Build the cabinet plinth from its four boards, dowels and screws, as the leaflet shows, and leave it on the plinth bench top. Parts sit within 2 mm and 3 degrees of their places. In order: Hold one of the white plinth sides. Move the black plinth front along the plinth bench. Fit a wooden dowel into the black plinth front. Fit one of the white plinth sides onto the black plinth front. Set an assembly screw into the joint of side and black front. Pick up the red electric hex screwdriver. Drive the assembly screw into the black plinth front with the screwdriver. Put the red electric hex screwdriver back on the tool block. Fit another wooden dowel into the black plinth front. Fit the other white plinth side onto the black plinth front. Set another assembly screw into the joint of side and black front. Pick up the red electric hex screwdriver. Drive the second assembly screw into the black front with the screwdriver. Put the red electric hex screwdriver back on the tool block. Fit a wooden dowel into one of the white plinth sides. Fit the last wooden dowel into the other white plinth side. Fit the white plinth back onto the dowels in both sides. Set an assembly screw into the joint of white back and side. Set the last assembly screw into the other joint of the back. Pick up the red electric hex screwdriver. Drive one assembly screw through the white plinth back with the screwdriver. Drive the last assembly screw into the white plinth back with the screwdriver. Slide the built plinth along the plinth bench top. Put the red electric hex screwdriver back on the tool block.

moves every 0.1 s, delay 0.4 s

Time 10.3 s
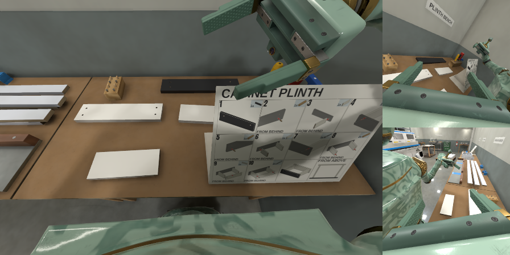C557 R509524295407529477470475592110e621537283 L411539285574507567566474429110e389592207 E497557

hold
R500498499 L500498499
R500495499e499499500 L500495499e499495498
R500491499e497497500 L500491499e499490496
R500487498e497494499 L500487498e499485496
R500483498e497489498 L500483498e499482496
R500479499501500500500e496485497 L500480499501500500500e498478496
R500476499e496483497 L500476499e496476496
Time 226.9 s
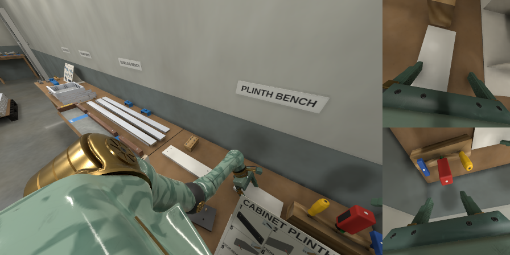C537 R638599285533585541421501561066e574596227 L574666327544580459434499425110e499609299 E552537

L504500500500500500460
L508500499500500500460
L506493499499500500460
L502487500500500500460
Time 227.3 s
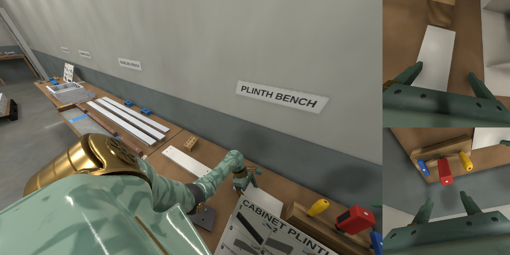C537 R638599285533585541421501562066e574596227 L574666327544580459434498425110e499610299 E552537

L499490500500500500460
L499496499500500500471
L500499500
hold
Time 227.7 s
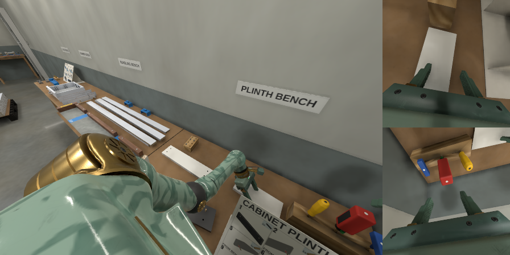C537 R638599285533585541421501562066e574596227 L576665327544579458434498425043e501609300 E552537

hold
hold
L508499501500500500540
L515499503500500500540
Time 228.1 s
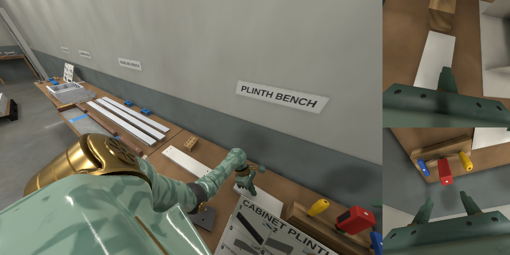C537 R638599285533585541421501562066e574596227 L576663327544580459434498425000e501609299 E552537

L517500503500500500540
L514500503500500500540
L509503503500500500540
L504507502501499500534
L501511501
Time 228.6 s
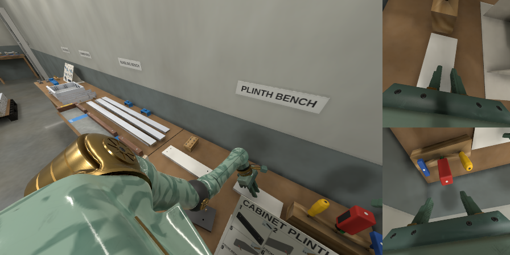C537 R638599285533585541421501562066e574596227 L581663328544579458433498425046e505605303 E552537

L500513500
L501513500
L501513499
L501513499
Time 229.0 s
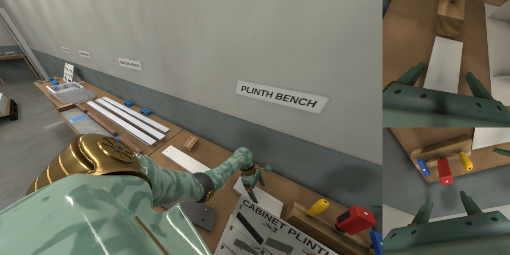C537 R638599285533585541421501562066e574596227 L584665329544580459434498425110e507602305 E552537

L500512499
L500507500
hold
hold
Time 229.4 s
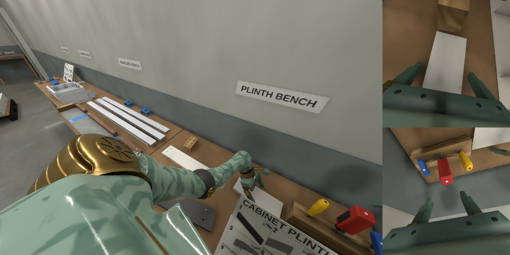C537 R638599285533585541421501562066e574596227 L584671329544580459434498425110e509599308 E552537

hold
L500501500500500500460
L500501500500500500460
L499501500500500500460
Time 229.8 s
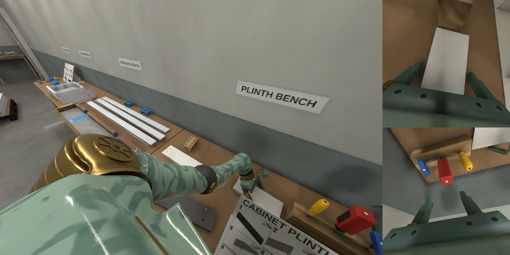C537 R638599285533585541421501562066e574596227 L585674329545580459434498425110e510598309 E552537

L499501499500500500490
L499497499500500500490
L499490499500500500490
L500483500
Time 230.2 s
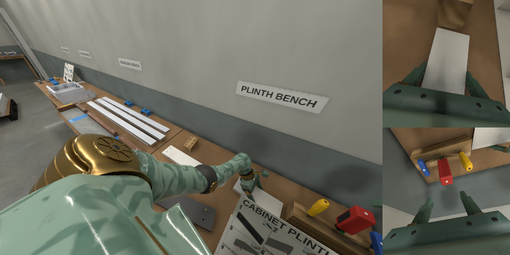C537 R638599285533585541421501562066e574596227 L585674329545579459434498425089e510598310 E552537

L500481499
L499481499
L500481500
L499486500
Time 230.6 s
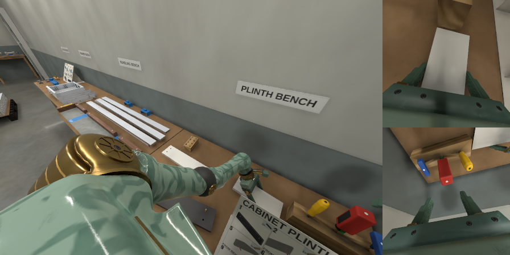C537 R638599285533585541421501562066e574596227 L584671328545580459434498425090e508601307 E552537

L500493500
hold
hold
hold
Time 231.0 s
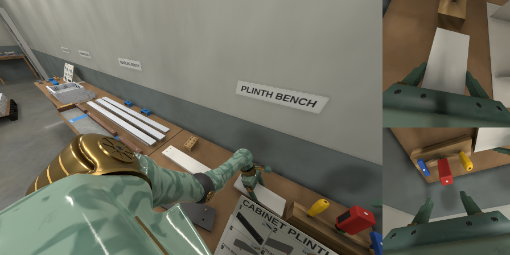C537 R638599285533585541421501562066e574596227 L584664329545580459434498425090e507603304 E552537

R497499514 L497484501505505493500
R495499528 L494469502511510486500
R494499534 L492460502515513482500
R495499532 L492456503518515481500
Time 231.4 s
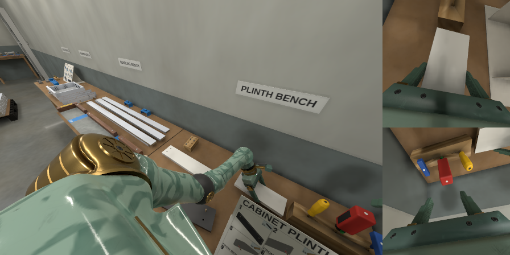C537 R638599285533585541421501562066e574596227 L584663329545580459434498425090e507603304 E552537

R497499519 L489455504521516481500
R498499506 L486457505523516482500
R499499500 L480460507525516484500
L475465509526515485500
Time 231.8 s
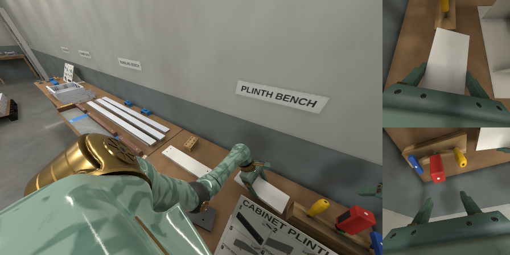C537 R637599296533585540421501562066e576590231 L582650330555576466426525438090e500610297 E552537

L469473510527515487500
L465481512528515489500
L462487513529514490500
L461492513529514492500e464507494
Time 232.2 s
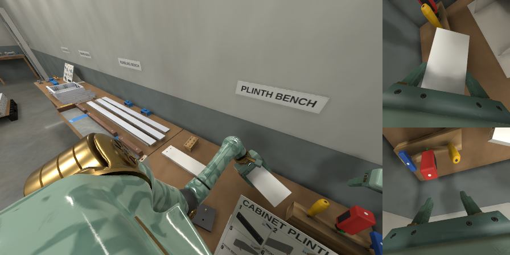C537 R636599299533585541421501562066e576590232 L575632333567571477426561472090e489615296 E552537

L462495512529514494500
L463498512530513495500
L463500513530513496500
L463500513530513498500e467500490
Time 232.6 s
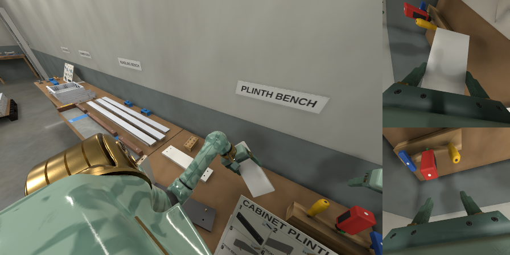C537 R636599299533585541421501562066e576590232 L560625338574566491436574518090e473619295 E552537

L463501512530514499500e469499489
L464502511530514500500e470498488
L466504511530514502500e471496488
L467506511530514502500e474495487
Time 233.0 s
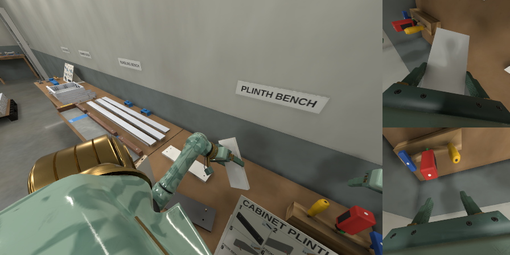C537 R636599299533585541421501562066e576590232 L546624343578563502447564556090e461620292 E552537

L472508509526512502500e480496486
L478510506521510503500e486498487
L488506503512506502500e493499493
Le498499497
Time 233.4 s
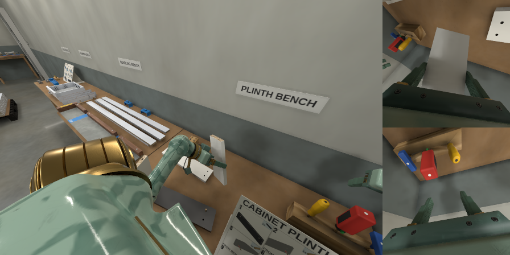C537 R636599299533585541421501562066e576590232 L529625349579559513467525591090e444618285 E552537

L500500500501500500500
hold
hold
hold
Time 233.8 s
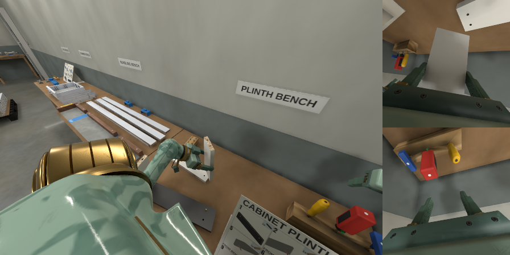C537 R636599299533585541421501562066e576590232 L521628351580557517478501598090e441618282 E552537

B496494500
B489485500
B483476501
L499496495 B481472501
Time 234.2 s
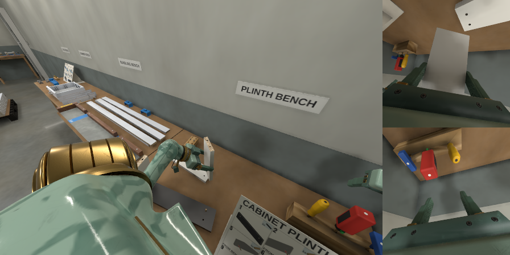C537 R636599299533585541421501562066e576590232 L521629351580557518478500598090e441618282 E552537

B481473501
B485479501
B492489500
hold
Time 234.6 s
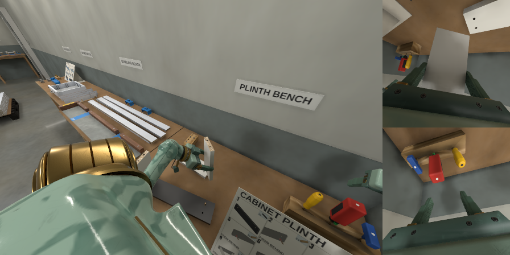C537 R636599299533585541421501562066e576590234 L521629351580557518478500598090e441618284 E552537

hold
hold
hold
hold
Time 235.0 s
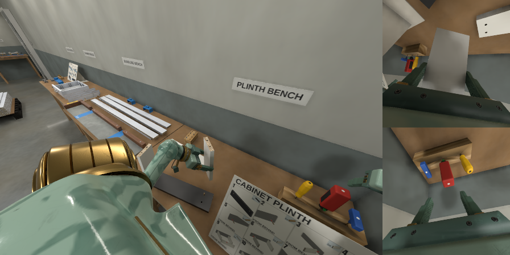C537 R636599300533585541421501562066e576590233 L521628351580557518478500598090e441618283 E552537

hold
hold
L500484498500504500500
L499468495500509500500
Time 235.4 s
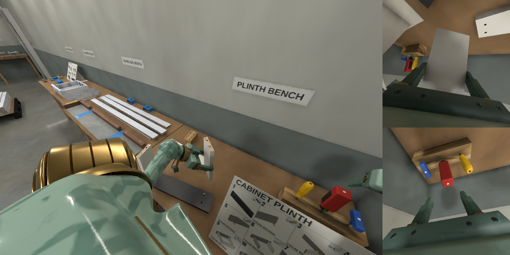C537 R636599299533585541421501562066e576590232 L521629351580557518478500598090e441618282 E552537

L499458493501512501500e480486540
L499453493500514501500e481481546
L499449492500515501500e481475550
L498448491501515501500e482470550
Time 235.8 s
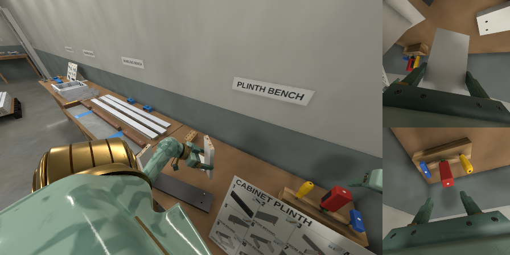C537 R636599299533585541421501562066e576590232 L521624351580558515482500598090e439617284 E552537

L497450487500514501500e484468546
L496452481500514500500e486467539
L494463471500515500500e487474525
L492480461500515501500e489485509
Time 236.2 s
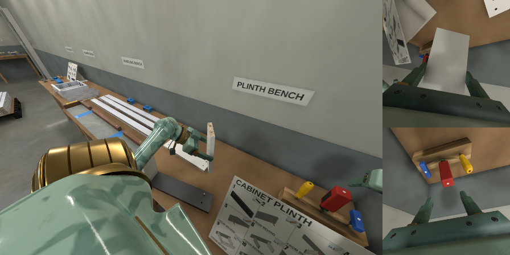C537 R636599299533585541421501562066e576590232 L521604348581559498502500600090e431609303 E552537

L492507462501514501500
L494530470501513500500
L496543480500510500500
L498547489e505523465
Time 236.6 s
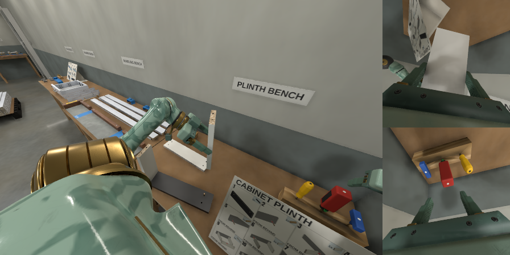C537 R636599299533585541421501562066e576590232 L518586336577561480526500597090e423594320 E552537

L499549494e509524462
L499549495e510521462
L499549496e511517465
L499548498e513515468
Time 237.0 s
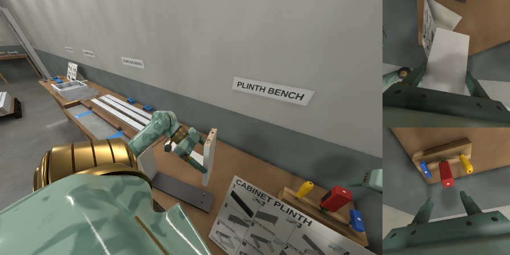C537 R636599299533585541421501562066e576590232 L516603326573561469539499592090e423603307 E552537

L499543498e513512473
L499534498e511508480
L500519498
L500506499
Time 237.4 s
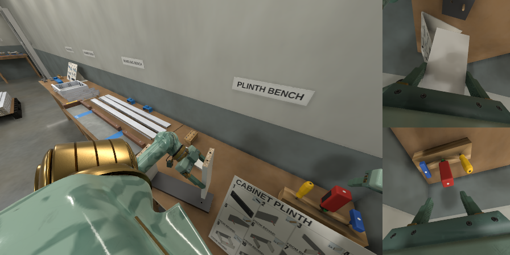C537 R636599299533585541421501562066e576590232 L516625325573561469540499592090e428611291 E552537

hold
hold
hold
hold
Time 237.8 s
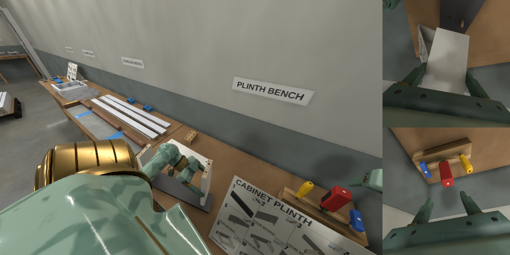C537 R636599299533585541421501562066e576590232 L516635324573561469540500592090e431614285 E552537

L498502501500501501500
L497506502
L496507502500501501500
L496507502
L498504501500500501500
hold
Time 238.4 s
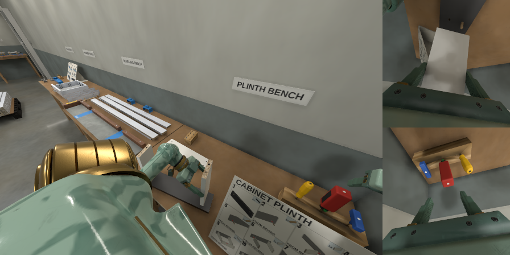C537 R636599299533585541421501562066e576590232 L515636324572562468540500591090e431614285 E552537

hold
hold
L499499499
hold
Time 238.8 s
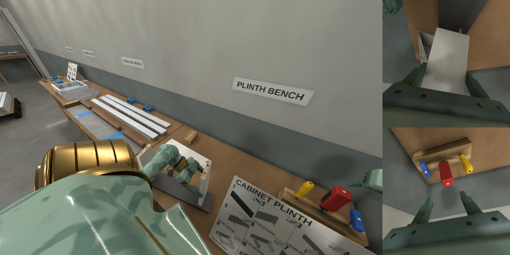C537 R636599299533585541421501562066e576590232 L514639325571563468541501591090e431613286 E552537

hold
hold
hold
L501499500
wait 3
L499501499
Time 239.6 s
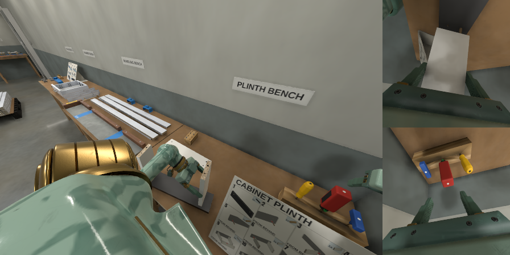C537 R636599299533585541421501562066e576590232 L514639325571563468541501591090e431613286 E552537

L499503499
L500504500
L500504500
L500504500
L499503499
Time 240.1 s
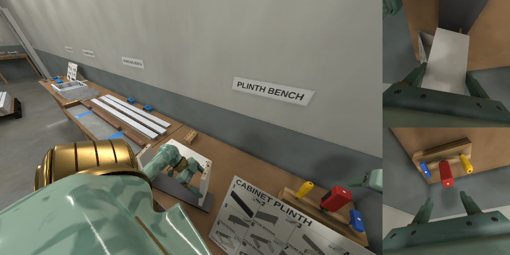C537 R636599299533585541421501562066e576590232 L514639325571563468541501591090e431614285 E552537

hold
L500501500
L500501500
hold
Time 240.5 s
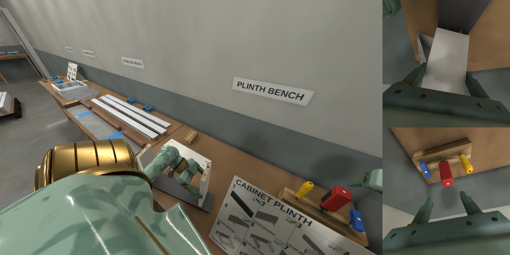C537 R636599299533585541421501562066e576590232 L514641325571563468541500591090e432614285 E552537

hold
L500503500
L500506500e505503496
L500508500
L500509500
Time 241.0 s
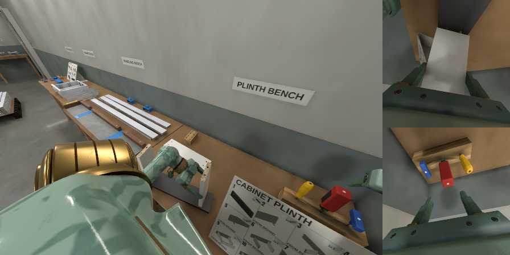C537 R636599299533585541421501562066e576590232 L514641325571563468541500591090e432614285 E552537

L501510499
L501511499
L502512499
L503513499
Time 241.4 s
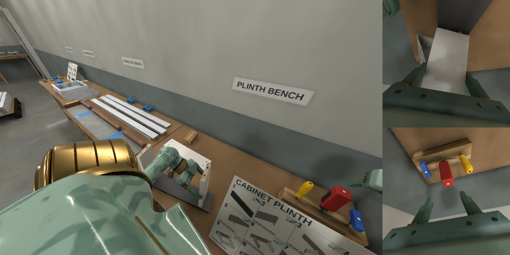C537 R636599299533585541421501562066e576590232 L514642325571563468541500591090e433615284 E552537

L503514499
L504516498
L504517498
L504518498
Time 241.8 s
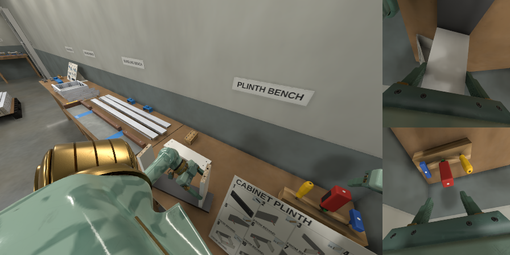C537 R636599300533585541421501562066e576590232 L515644325571562468541500591090e434615284 E552537

L505519498
hold
hold
L503514498501500503500
